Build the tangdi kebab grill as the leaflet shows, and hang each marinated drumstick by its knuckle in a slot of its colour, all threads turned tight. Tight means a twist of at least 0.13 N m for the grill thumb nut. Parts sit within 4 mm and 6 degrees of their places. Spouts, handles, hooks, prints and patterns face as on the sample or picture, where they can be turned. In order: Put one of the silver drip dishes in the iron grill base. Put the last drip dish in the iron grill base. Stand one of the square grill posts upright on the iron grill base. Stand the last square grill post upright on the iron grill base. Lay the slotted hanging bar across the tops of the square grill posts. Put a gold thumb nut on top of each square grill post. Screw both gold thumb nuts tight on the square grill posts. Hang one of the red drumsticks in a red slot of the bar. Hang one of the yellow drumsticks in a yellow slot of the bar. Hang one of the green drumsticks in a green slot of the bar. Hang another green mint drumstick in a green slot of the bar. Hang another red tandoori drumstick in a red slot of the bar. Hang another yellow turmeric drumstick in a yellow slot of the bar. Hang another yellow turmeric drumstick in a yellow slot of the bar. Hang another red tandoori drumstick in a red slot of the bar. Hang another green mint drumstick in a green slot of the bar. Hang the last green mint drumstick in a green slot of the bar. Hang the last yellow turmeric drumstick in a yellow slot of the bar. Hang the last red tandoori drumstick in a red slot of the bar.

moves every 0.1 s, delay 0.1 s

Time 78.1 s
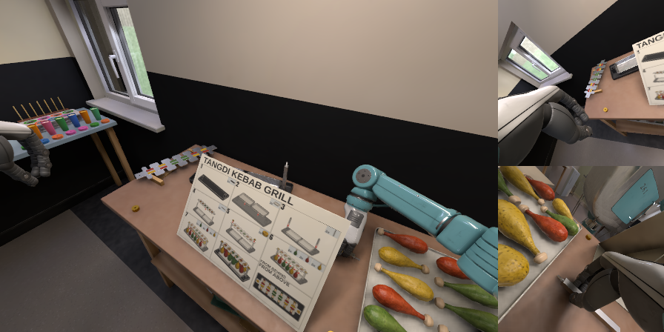C536 R569637331500600501439500421010t515532624i521557626m504558625e600577287 L397560324500600500510500400010t515465625i521441625m504441625e372559251 E494536

Rt501517495i499494497m500494498
R500498500t502522493i499491495m500493497
R500488500m500493497
R500475500t502518494i499489496
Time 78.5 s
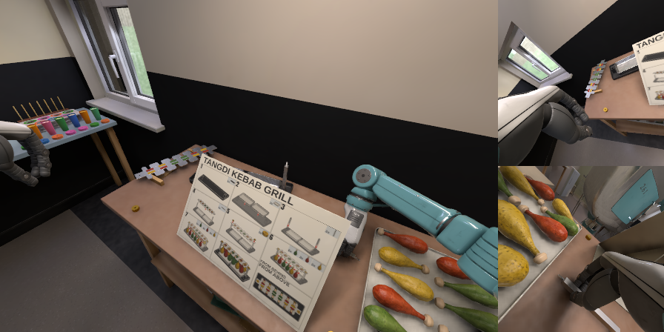C536 R569636331500600500439500421007t515536624i521558625m504557625e600576287 L397560324500600500510500400010t515465625i521441625m504441625e372559251 E494536

R500463500m501492497
R500455500e512479503
R500449501e513470504
R500446500e512465506
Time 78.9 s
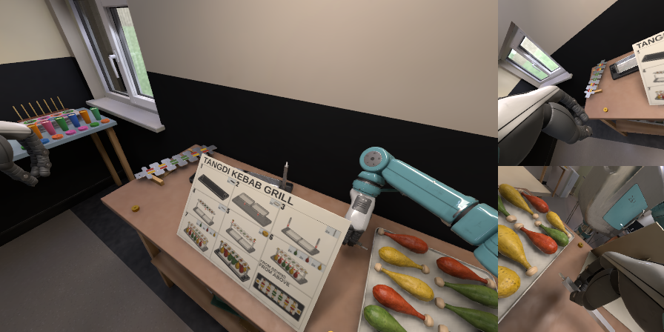C536 R569618331500600501439501421007t516536624i520558625m505557626e605568288 L397560324500600500510500400010t515465625i521441625m504441625e372559252 E494536

R500445500e510465504
R500445500e507464504
R500444500e505463504
R500444500e503462503
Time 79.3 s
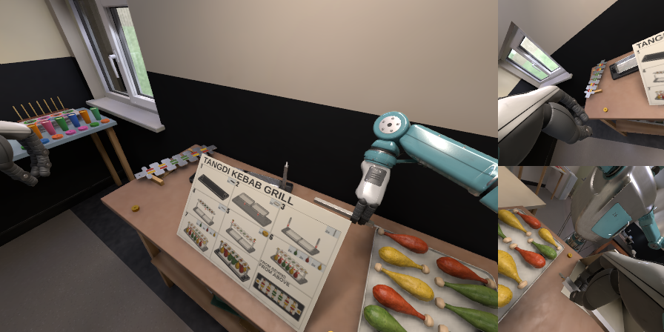C536 R569595331500600501439501421007t516536624i520558625m505557626e608553289 L397560324500600500510500400010t515465625i521441625m504441625e372559252 E494536

R500444500e500464503
R500444500e497463503
R500445500e495464502
R500448500e493459502
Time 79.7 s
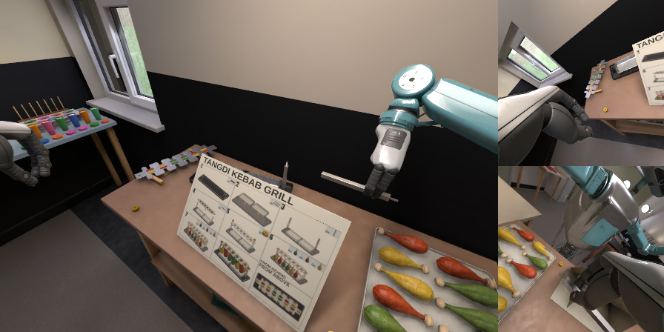C536 R570572331500600501439500421007t516536624i520558625m505557626e608538290 L397560324500600500510500400010t515465625i521441625m504441625e372559252 E494536

R500458500t500517494m500491496e493462499 Le500501501
R500469500e494469497
R500483500e496483498
Re498494500
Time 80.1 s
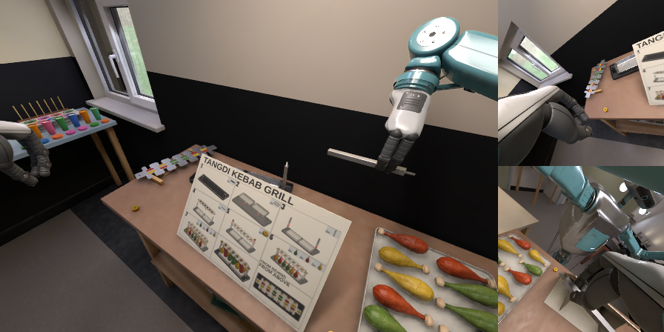C536 R570558331500600500439500421007t515535624i520557625m504557626e605525290 L397560324500600500510500400010t515465625i521441625m504441625e372559252 E494536

hold
hold
hold
hold
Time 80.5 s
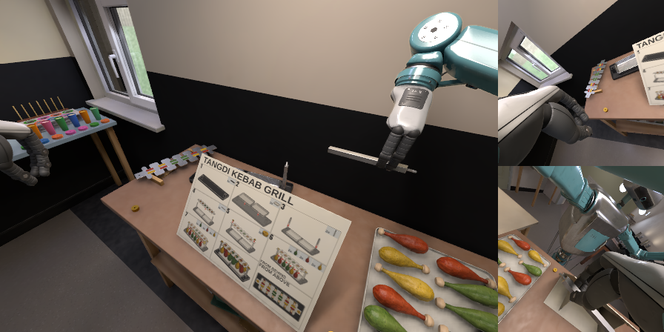C536 R570558331500600500439500421007t515535624i520557625m504557626e605525290 L397560324500600500510500400010t515465625i521441625m504441625e372559252 E494536

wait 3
B501502500
B502505499
B504509498
B505514497
